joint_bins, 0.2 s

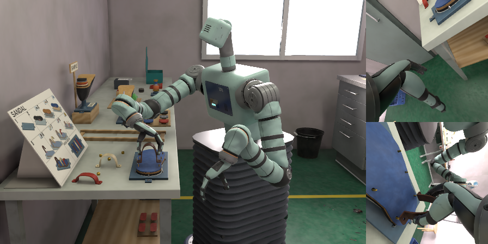R joints 78 7 -32 62 122 -110 -71, 515 133 80, 22 46 -86, -90 44 1, 54, tips 13 6 104, 18 73 105, 3 72 106. L joints 6 19 27 138 80 -134 49, 367 360 -13, -13 0 -99, -99 0 13, 81, tips 13 10 103, 18 -89 104, 3 -90 105. Torso joints 166. Base. Camera 1001 1307 548, -45 -85 -27, -88 47 1

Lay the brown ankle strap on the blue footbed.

128 128 128 129 128 128 129 124 128 128 128 128 128 128 128 128 128 128 128 128 128 128 128 128 255 128 128 128 128 128 128 128 128 128 128 128 128 128
